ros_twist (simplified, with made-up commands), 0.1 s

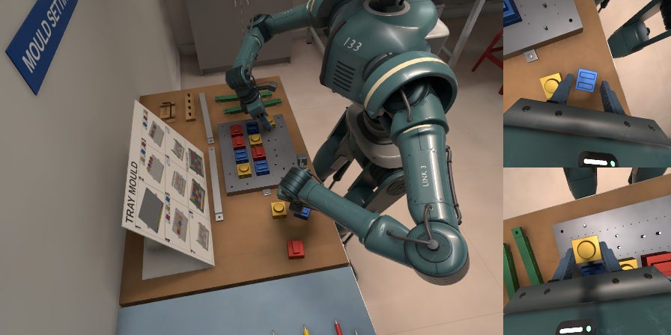R 291 -144 60, -41 0 -91, -1 100 0, 45. L 252 214 58, -22 -35 -91, -85 53 0, 51. Base. Camera 426 718 832, -5 -65 -76, -99 15 -6

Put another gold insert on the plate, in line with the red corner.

right_twist: {linear: {x: 0.000, y: -0.001, z: -0.014}, angular: {x: 0.00, y: 0.00, z: 0.00}}
right_gripper: {position: 0.036}
left_twist: {linear: {x: 0.006, y: 0.003, z: -0.096}, angular: {x: 0.00, y: 0.00, z: 0.00}}
left_gripper: {position: 0.056}
cmd_vel: {linear: {x: 0.000, y: 0.000}, angular: {z: 0.00}}
